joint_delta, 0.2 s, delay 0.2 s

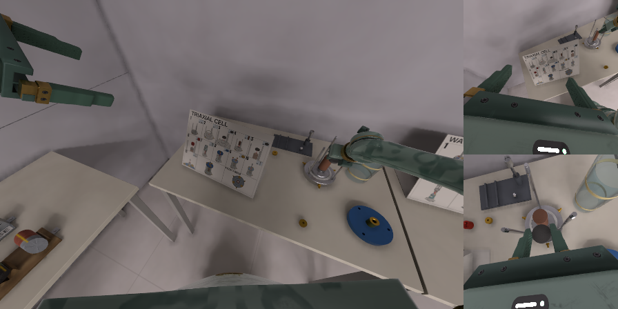R joints 60 69 -79 99 60 -66 -94, 515 -454 1028, 52 -23 -82, -38 -92 1, 36. L joints 79 71 -31 134 -117 93 -25, 396 230 1412, 69 -45 -57, -71 -59 -40, 110. Torso joints 475. Base. Camera 108 -4 1512, 68 -3 -73, -4 -100 0

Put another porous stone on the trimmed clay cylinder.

R502486501469503512480490 L500499499499499500500500 B500500500
